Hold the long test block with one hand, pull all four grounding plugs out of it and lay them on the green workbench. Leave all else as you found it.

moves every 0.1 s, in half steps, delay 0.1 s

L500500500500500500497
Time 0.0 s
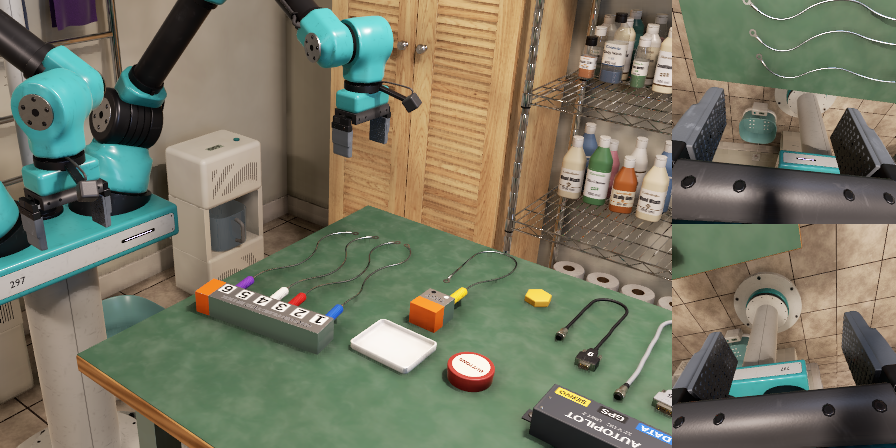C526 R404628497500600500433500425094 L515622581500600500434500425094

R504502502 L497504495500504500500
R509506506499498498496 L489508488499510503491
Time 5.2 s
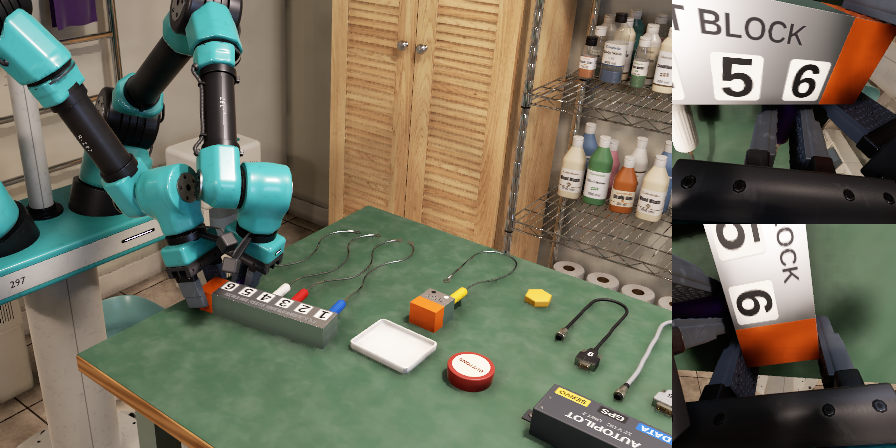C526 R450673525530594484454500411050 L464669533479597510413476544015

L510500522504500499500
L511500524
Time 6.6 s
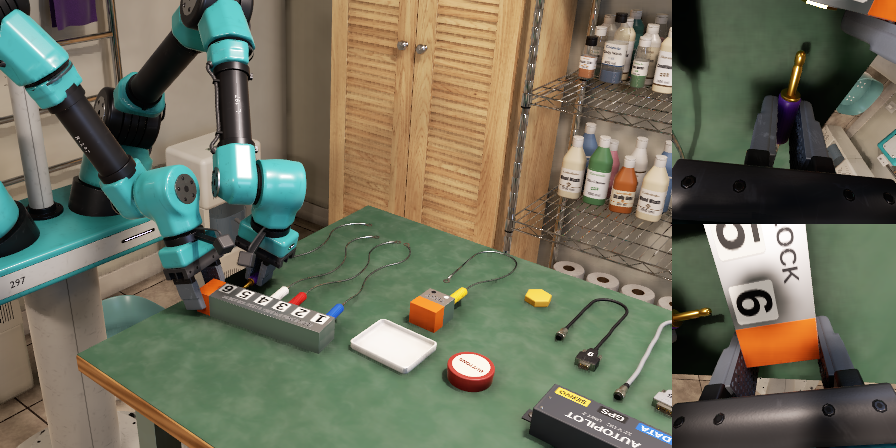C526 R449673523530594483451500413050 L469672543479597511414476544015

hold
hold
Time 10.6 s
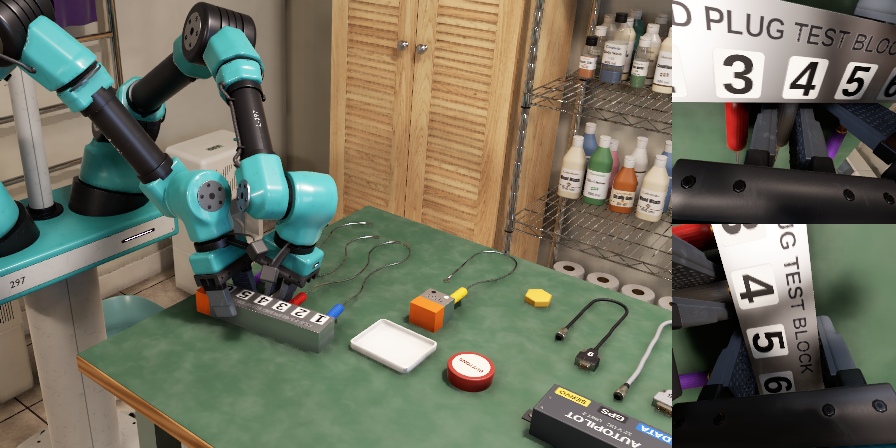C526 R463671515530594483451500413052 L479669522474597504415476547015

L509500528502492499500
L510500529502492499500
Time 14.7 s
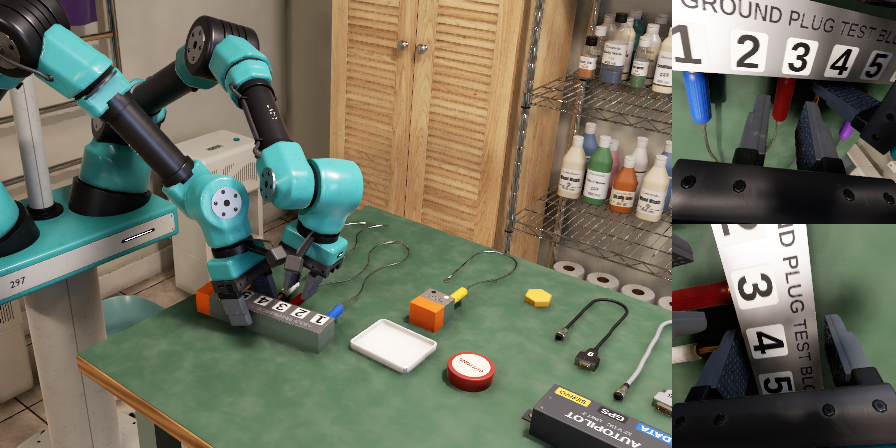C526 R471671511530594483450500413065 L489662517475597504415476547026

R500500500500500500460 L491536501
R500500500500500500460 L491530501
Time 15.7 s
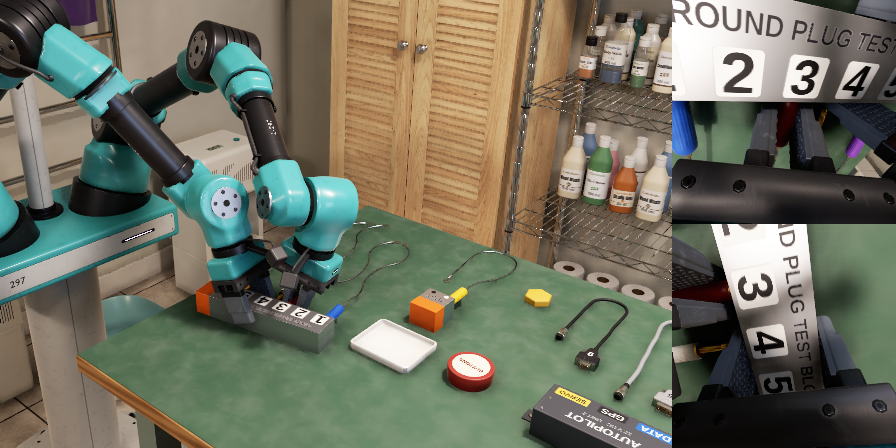C526 R471671511530594483450500413052 L487669518474597504415476547015

hold
L502500511502496499500
L506498520502492499500
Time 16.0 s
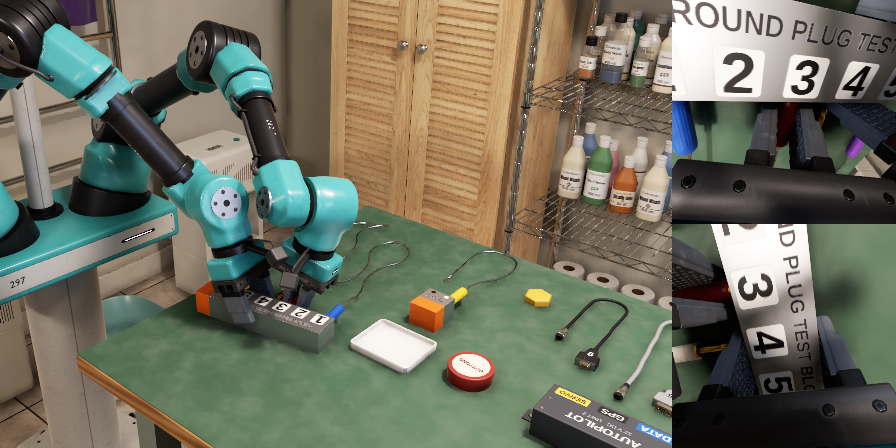C526 R471671511530594483450500413052 L487669518475597504415476547015

R501500497500502500500 L509500528502492499500
R498500494 L510500529502494499500
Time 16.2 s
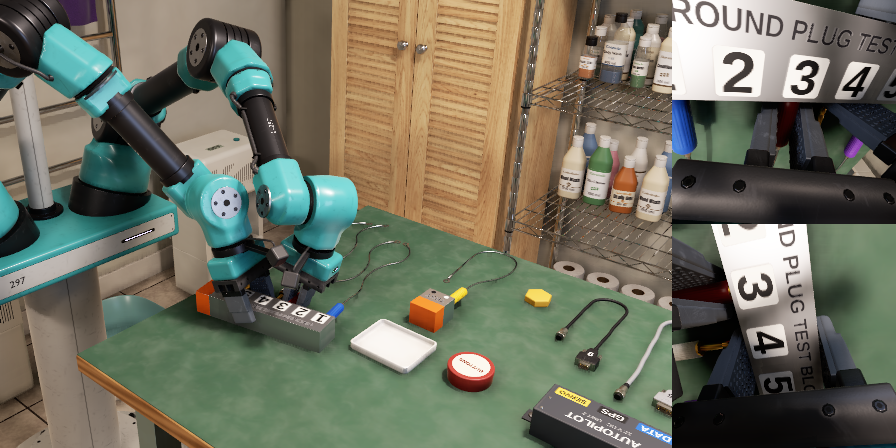C526 R471671511530594484453500412052 L487669519475597503414476545015

L512498528504496499500
L513498525
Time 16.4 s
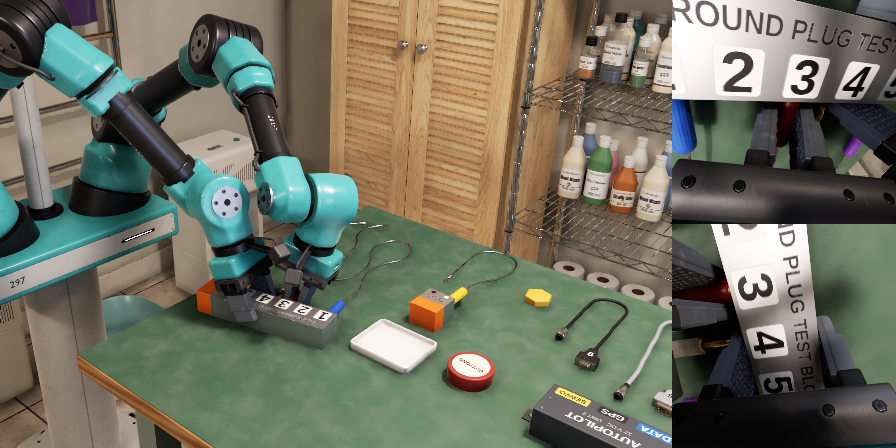C526 R471671512531594485455500411052 L487669520475597502413477543015

L513498525
L513500525
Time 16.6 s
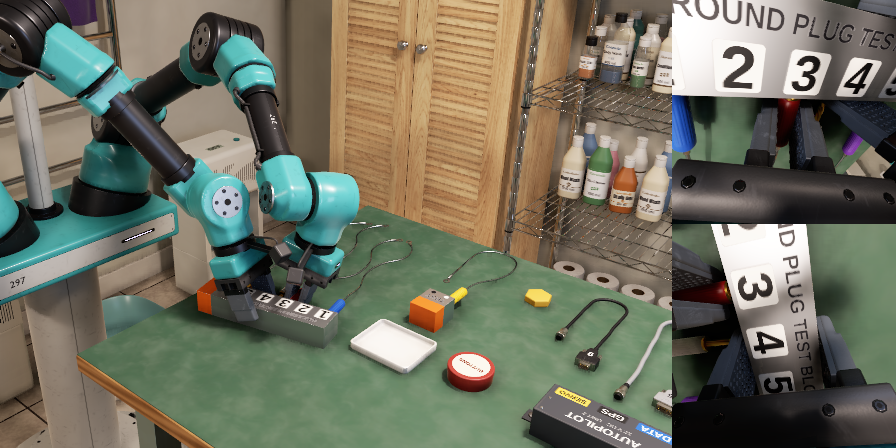C526 R472671513531594485455500411052 L488669521475597502412476542015

L513500525
L513500525
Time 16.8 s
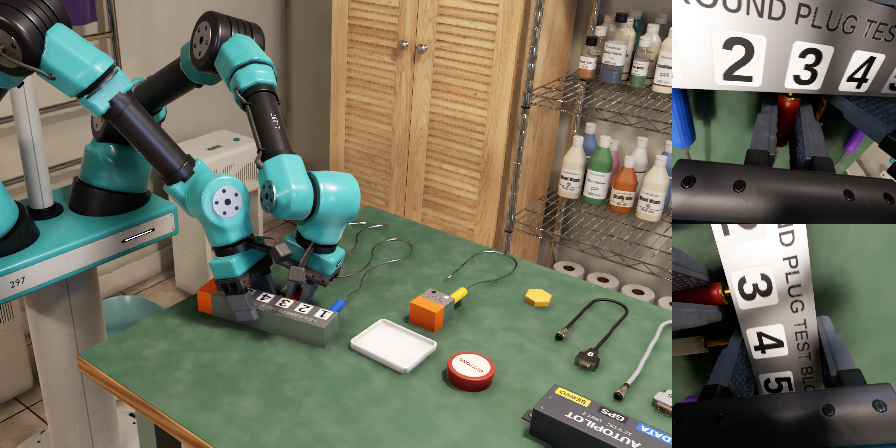C526 R472671513531594485455500410052 L488669522475597502412476542015

L513498525
L510500522
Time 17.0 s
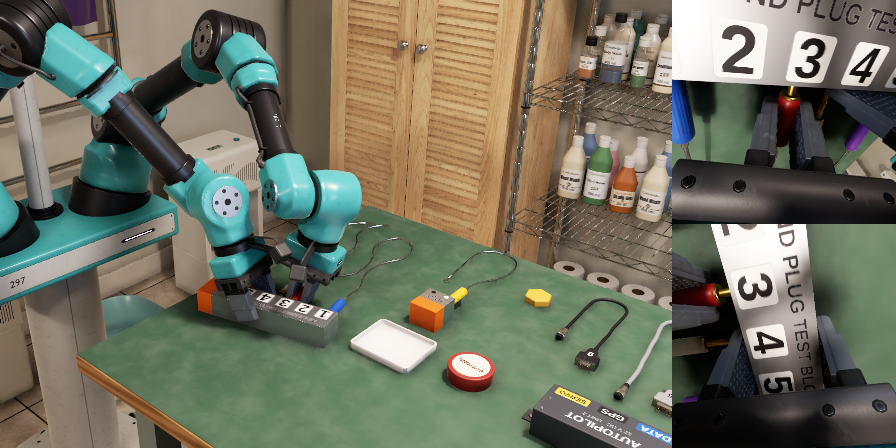C526 R471671513531594485455500411052 L489669524475597503412476542015

L507500517
L507500514
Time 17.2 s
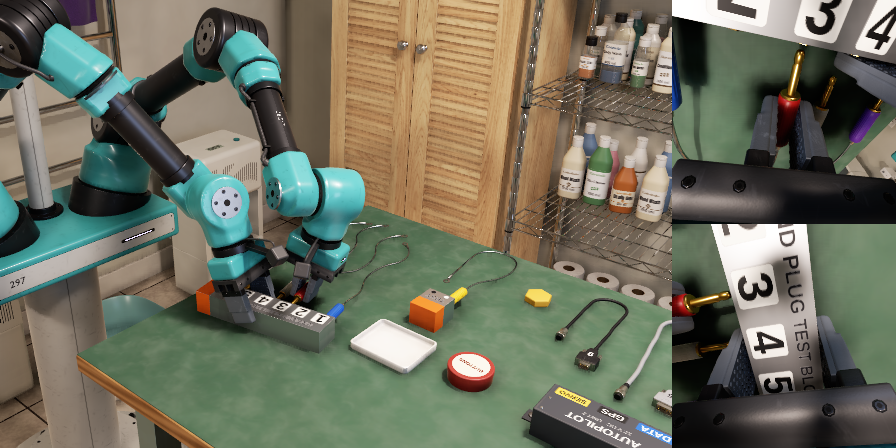C526 R471671511530594483451500413052 L490669527475597504412476542015

L508502512498500497500
L507506510497502492500
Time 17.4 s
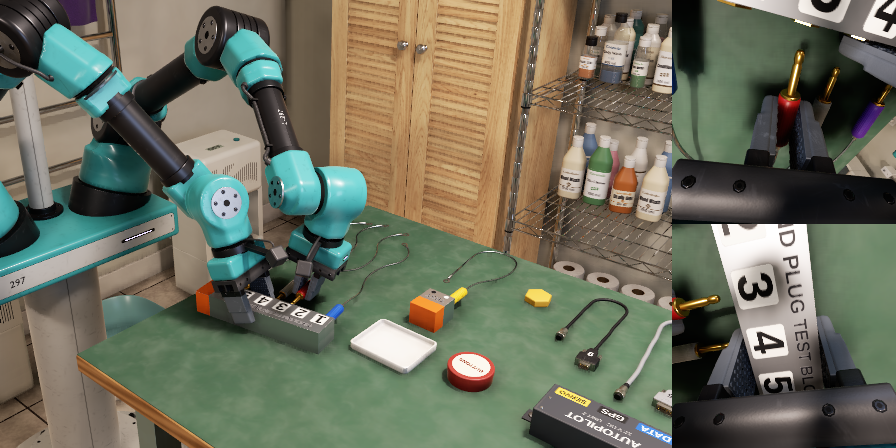C526 R471671511530594483450500413052 L491669528475597504412476542015

L506510505499504491500
L505514504498504489500
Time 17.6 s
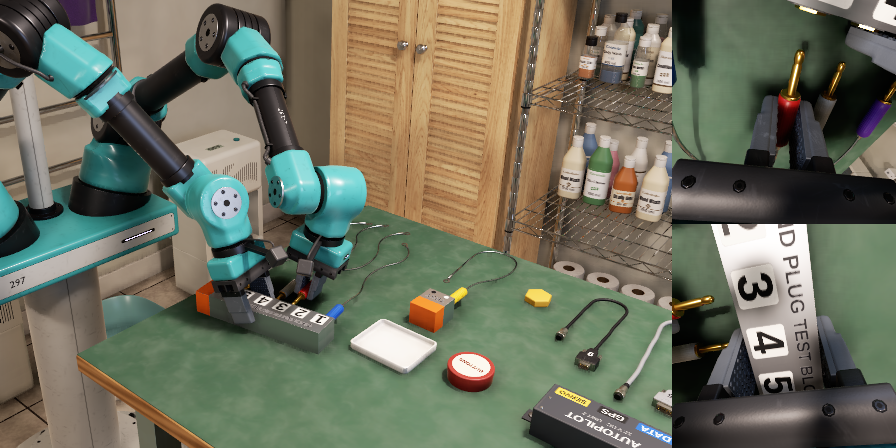C526 R471671511530594483450500413052 L492670529478597503412479542015

L504514502498504489500
L503510501499504491500
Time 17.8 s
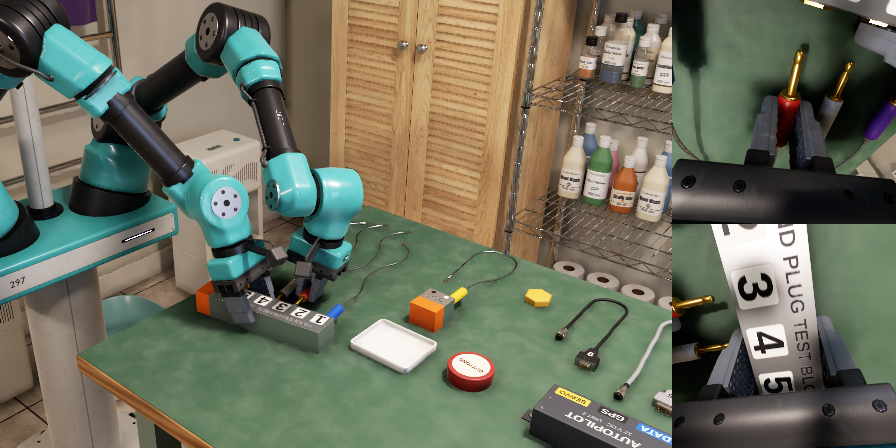C526 R471671511530594483450500413052 L492672530481598503412482544015

hold
L500502500
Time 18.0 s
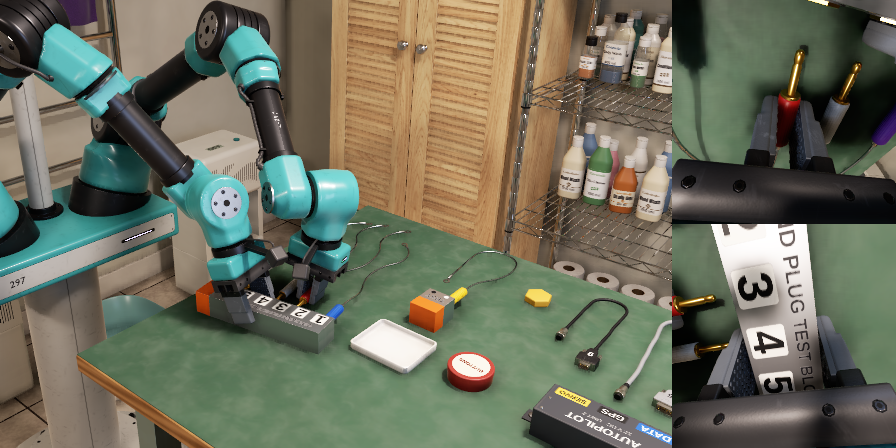C526 R471671511530594483450500413052 L493673530485599503412485545015

hold
hold
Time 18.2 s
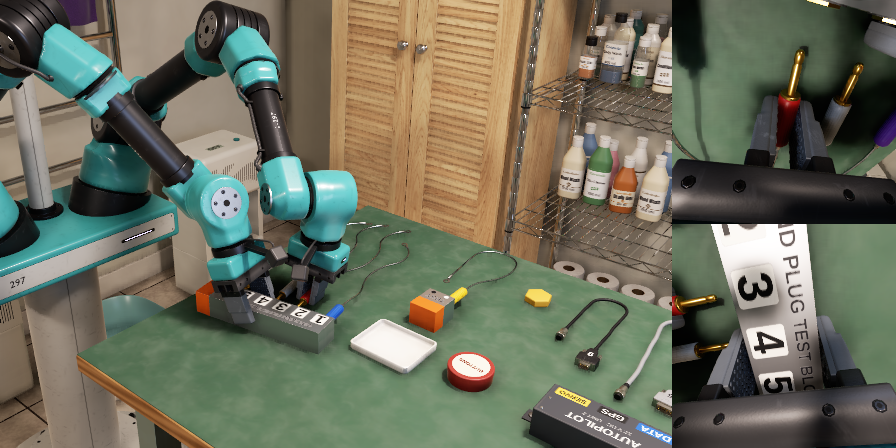C526 R471671511530594483450500413052 L493673530485599503412486546015

R500500500500500500514 L500500500500500500511
hold
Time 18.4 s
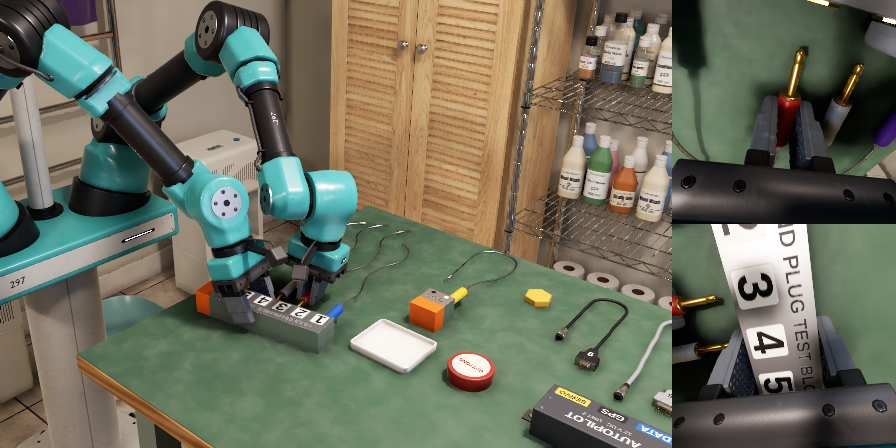C526 R471671511530594483450500413052 L493673530485599503412486546015

hold
hold
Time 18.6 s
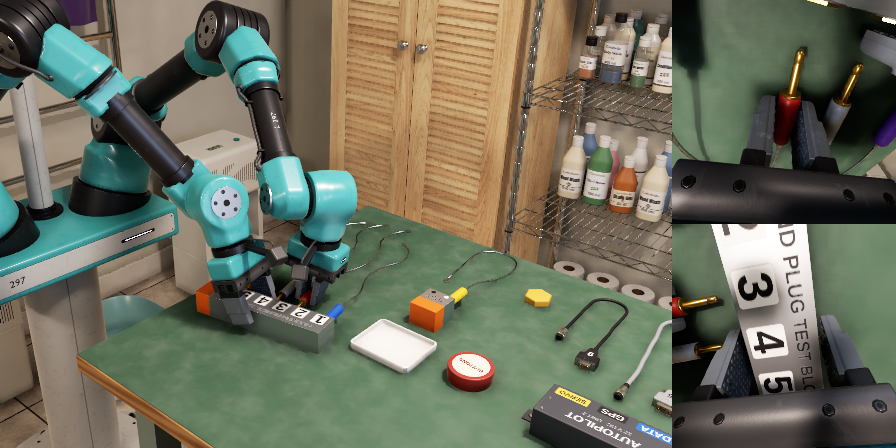C526 R471671511530594483450500413064 L493673530485599503412486546023

L500498500
L502486499
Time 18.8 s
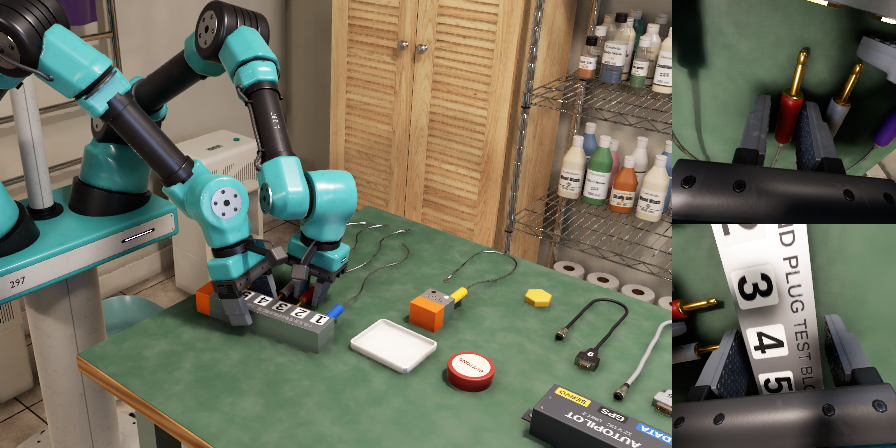C526 R471671511530594483450500413066 L493673530485599503412486546026

R502500499 L505472497
R512500492 L512456492
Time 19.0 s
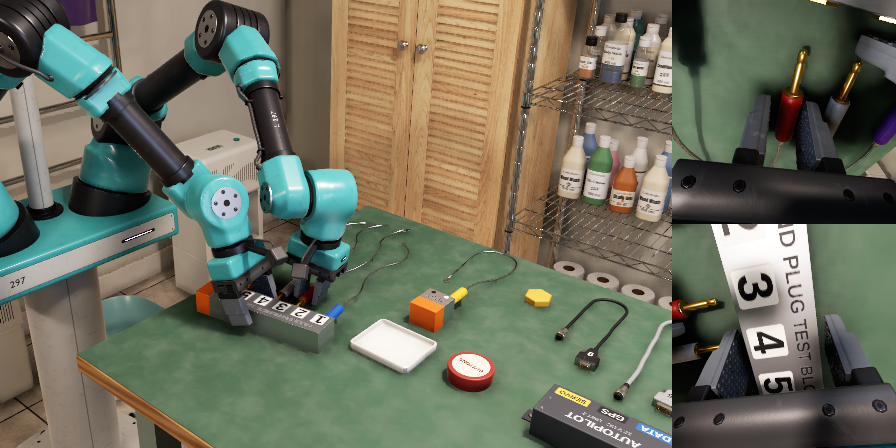C526 R471671511530594483450500413066 L493672530485599503412486546026

R523500487 L516448481498500501500
R535500481 L527460455493500505500
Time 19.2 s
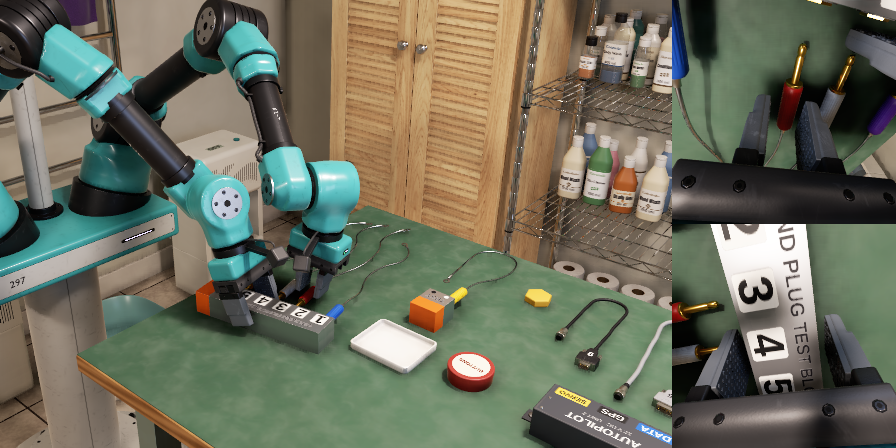C526 R472671510530594483450500413066 L494667529485599503412486546026

R545500477 L537482433490502510500
R548500474 L537498431491502511500
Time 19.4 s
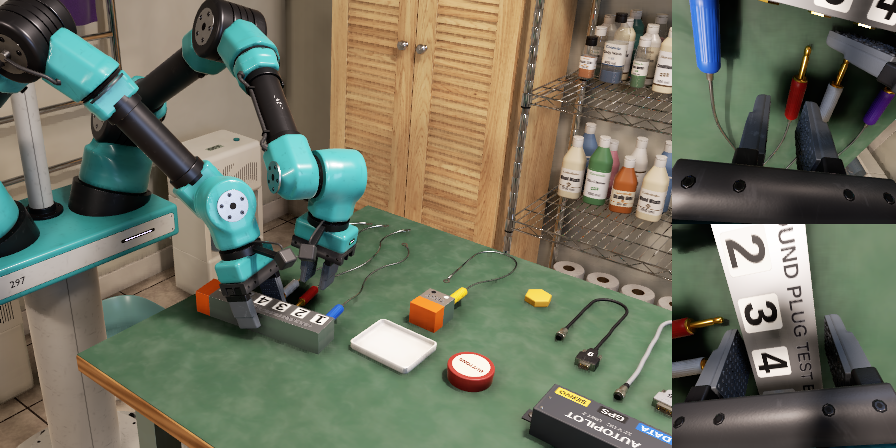C526 R475671508530594483450500413066 L497662524484599500412486546026

R546500475 L532500437491500508500
R537500479 L523502452493500505500
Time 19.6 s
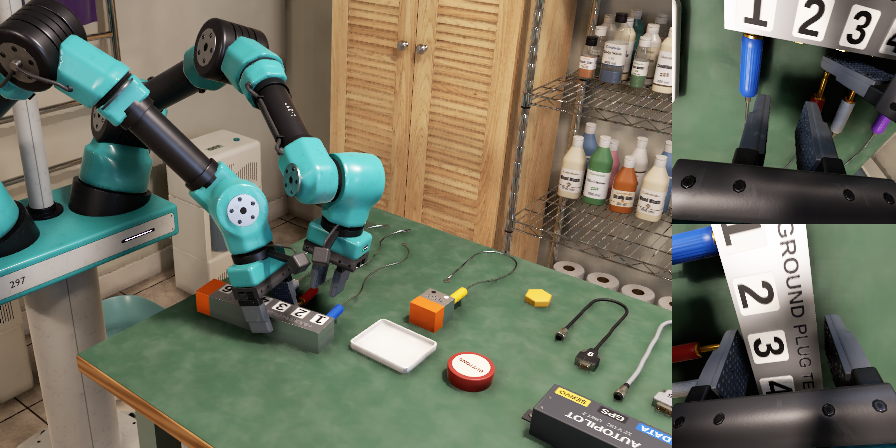C526 R481671505530594483450500413066 L501661517480598497413483547026

R526500485 L516502470495502503500
R513500494 L507502485
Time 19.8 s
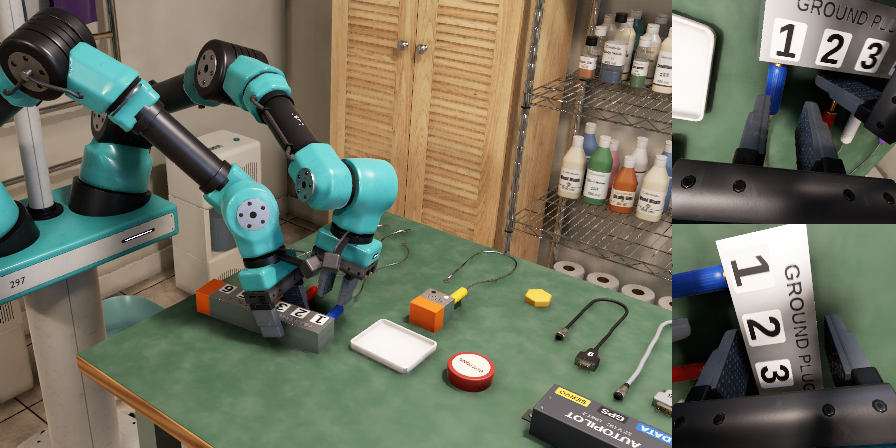C526 R485671502530594483450500413066 L504661511478597494414483548026

hold
R500498500
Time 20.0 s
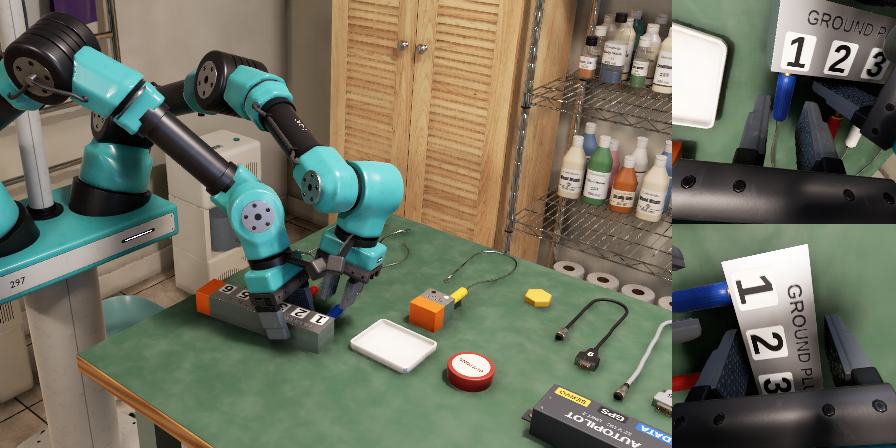C526 R486671502529594483450500413066 L504662509476597494414482549026

hold
R500500500500500500460 L499502498
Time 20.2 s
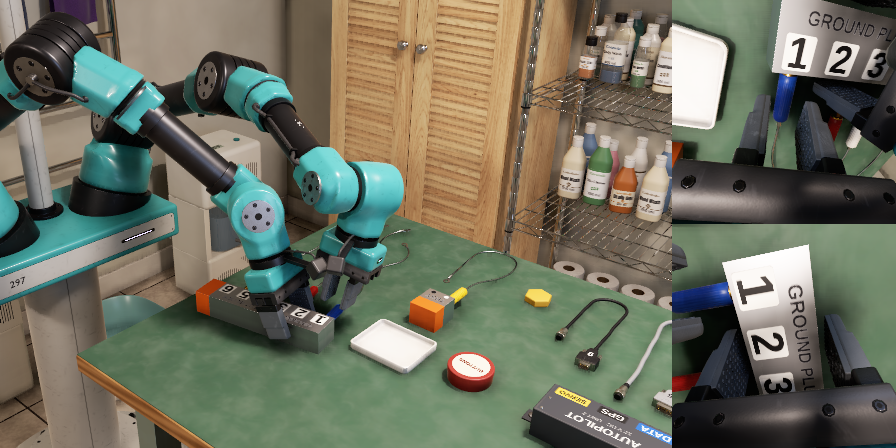C526 R487671502530594483450500413066 L504662509477597493414483549026

R500500500500500500460 L496514498
R500500500500500500460 L492530498
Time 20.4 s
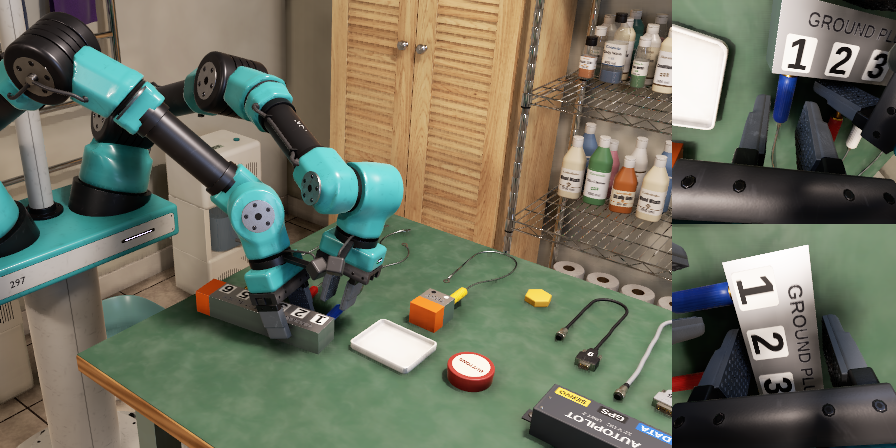C526 R487671502530594483450500413058 L504662509477597493414483549026

R500500500500500500460 L492536498
R500500500500500500490 L492532498
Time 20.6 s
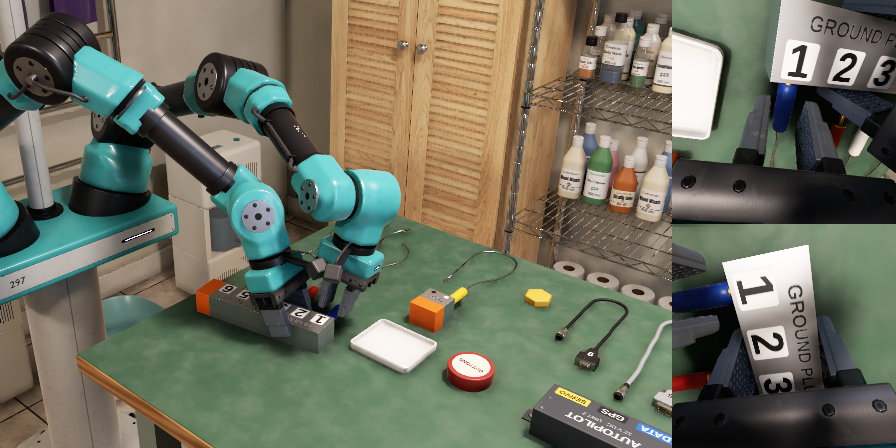C526 R487671502530594483450500413052 L503666509477597493414483549026

R500500500500500500490 L494520499
R500500500500500500490
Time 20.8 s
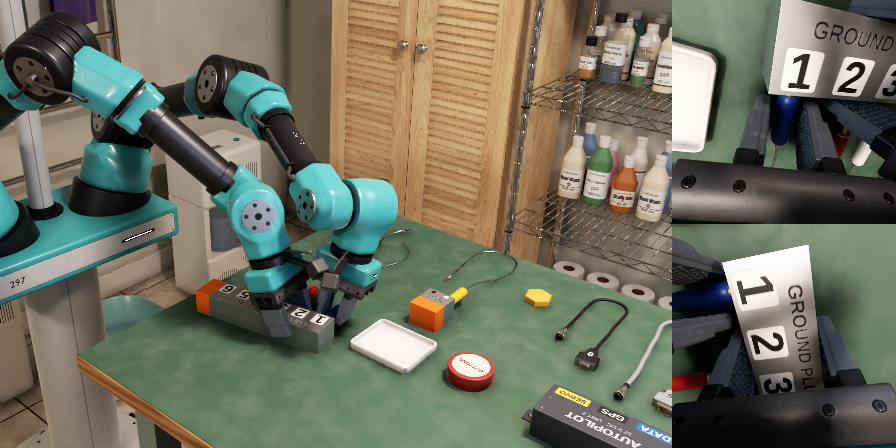C526 R487671502530594483450500413052 L502669509477597493414483549026

hold
L500498500500500500475
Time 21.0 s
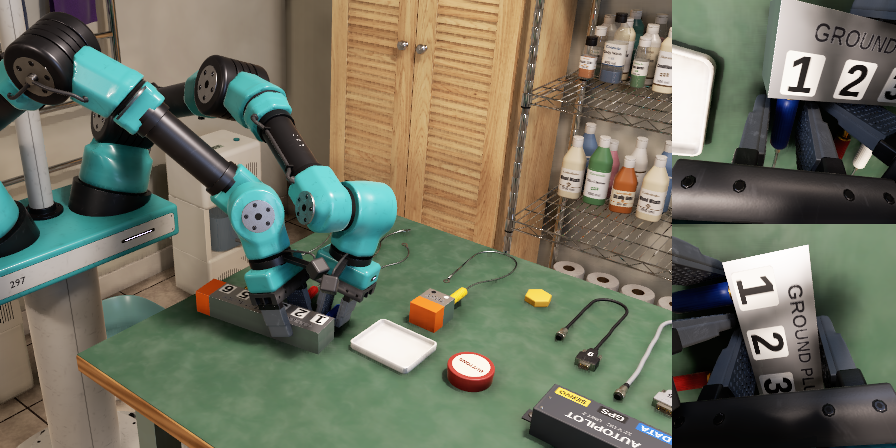C526 R487671502530594483450500413052 L502669509477597493414483549026

hold
L500500500
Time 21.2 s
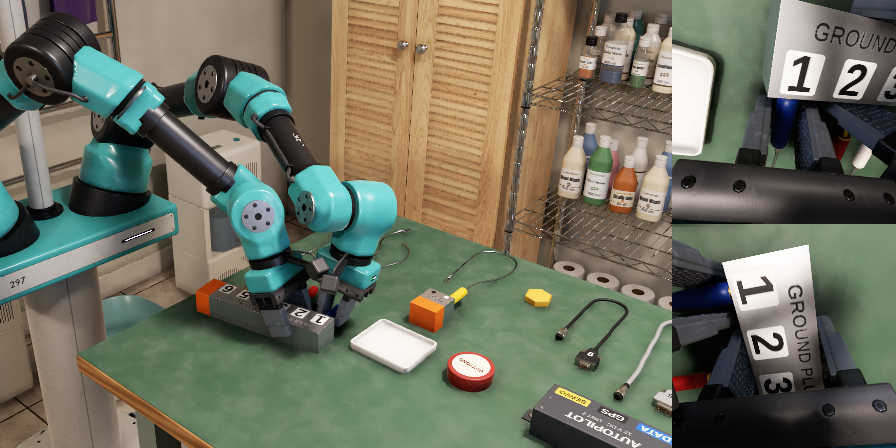C526 R487671502530594483450500413052 L502669509477597493414483549019

hold
hold
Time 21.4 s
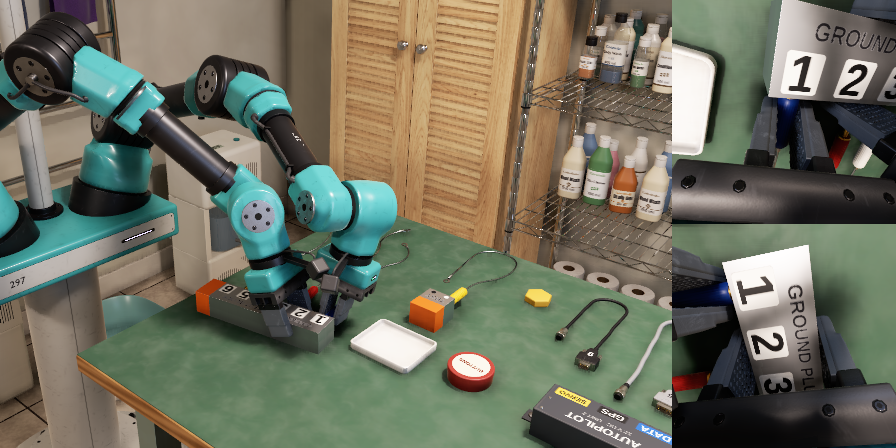C526 R486671502530594483450500413052 L503669509477597493414483548015

hold
L504500512500496500500
L506500523502492499500
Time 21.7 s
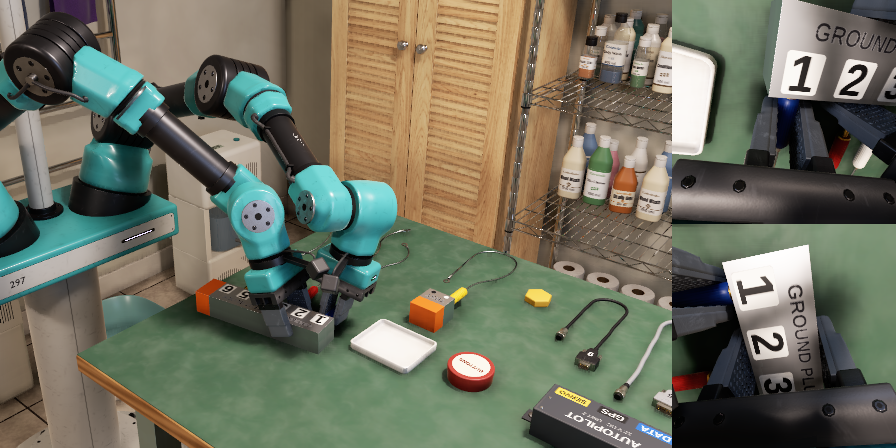C526 R486671502530594483450500413052 L503669509477597493414483548015

L509500530503490501500
L511500534503492501500
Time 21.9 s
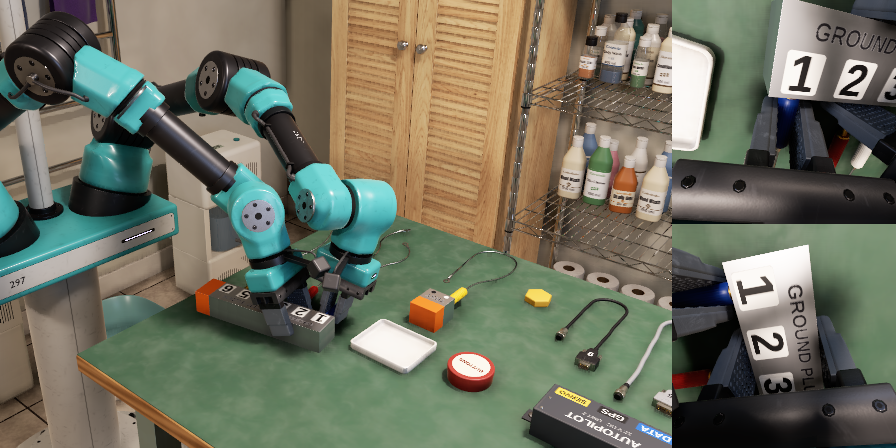C526 R487671503530594484453500412052 L503669510477597492413483546015

L512500531
L514500527504498499500
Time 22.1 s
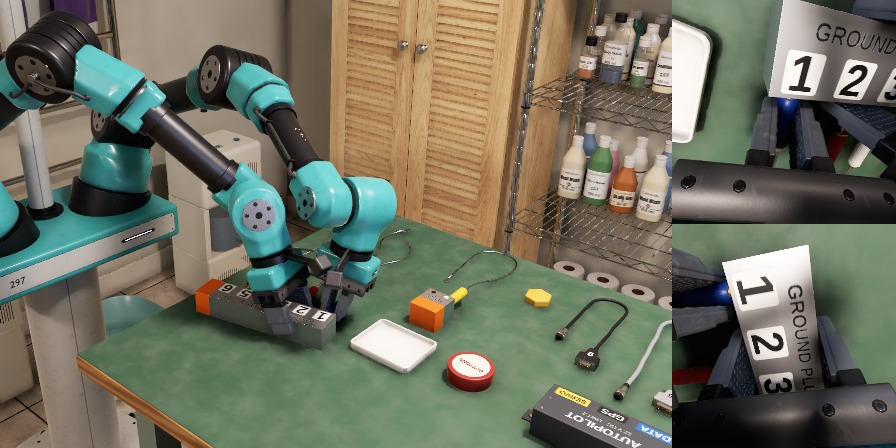C526 R487671504530594485455500411052 L503669512477597491411483543015

L514500527
L515500529
